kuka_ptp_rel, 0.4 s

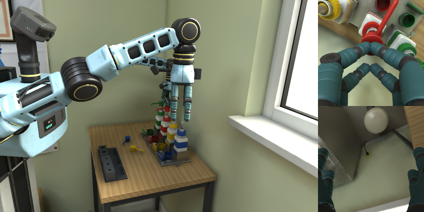R joints 122 -6 -130 14 -41 112 109, 573 -118 420, 0 0 -100, 0 100 0, 112, tips 19 -66 131, 19 66 131, -19 66 131, -19 -66 131. L joints -50 136 18 51 -41 80 128, 531 515 239, 0 -1 -100, -80 60 -1, 0, tips 18 5 130, 19 -7 130, -19 -8 132, -19 6 131. Torso joints 692. Base. Camera 553 -787 642, -6 95 -31, 100 7 4

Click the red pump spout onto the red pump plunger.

R: PTP_REL {A1 0.37, A2 -0.05, A3 0.05, A4 -0.12, A5 0.04, A6 0.30, A7 0.01}
L: PTP_REL {A1 24.09, A2 -11.93, A3 -6.73, A4 23.29, A5 -13.44, A6 1.28, A7 -24.71}
L: GRIP(45.8)
L: SET_thumb({thumb_x 0.0, thumb_y 24.6, thumb_z 0.1})
L: SET_index({index_x 0.0, index_y -24.3, index_z -0.1})
L: SET_middle({middle_x 0.0, middle_y -23.6, middle_z 0.4})
L: SET_ring({ring_x 0.0, ring_y 23.1, ring_z 0.3})
SET_base({forward 0.2, left 0.3, turn_left 0.01})
